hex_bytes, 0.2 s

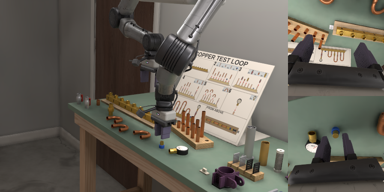R 96 527 1388, 0 100 0, -57 0 82, 29. L 49 363 1587, 0 100 0, -57 0 82, 94. Base. Camera 586, 1 26 97, 100 -5 0

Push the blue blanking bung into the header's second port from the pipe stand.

8037F18DB800800800AFF800800800800800800000800800800
